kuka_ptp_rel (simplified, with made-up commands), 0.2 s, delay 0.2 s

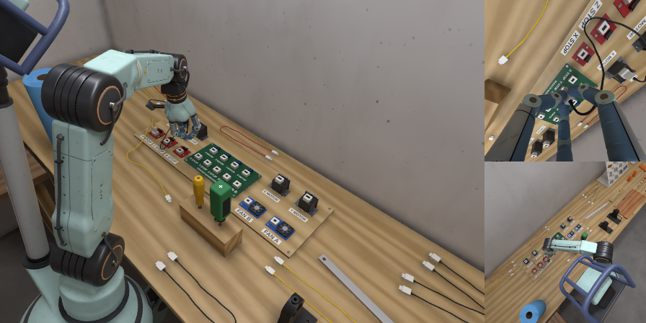R joints -27 0 103 -9 61 23, 391 178 1006, 11 1 -99, 99 12 11, 7, tips 0 -5 144, 15 5 145, -13 5 145. Torso joints 153. Base. Camera -105 -507 1679, 55 48 -69, 68 -73 4

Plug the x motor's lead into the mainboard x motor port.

PTP_REL {A1 1.96, A2 3.47, A3 0.35, A4 -2.96, A5 -7.46, A6 2.97}
GRIP(0.0)
